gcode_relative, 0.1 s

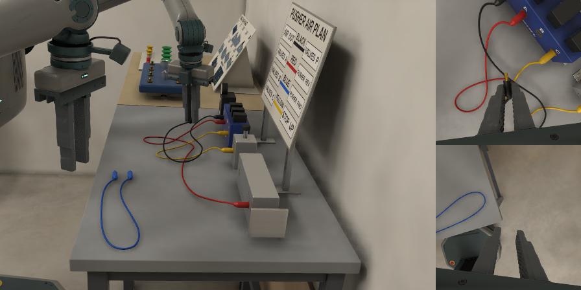R 439 -435 228, 0 0 -100, -29 -96 0, 28. L 574 217 90, 6 10 -99, 93 -37 1, 13. Base. Camera 711 -1226 604, -3 92 -38, 100 7 7

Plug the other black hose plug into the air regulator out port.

T2 G91 G1 X-1.7 Y27.3 Z-0.5 A0.0 B-0.1 C-6.2 S0.0
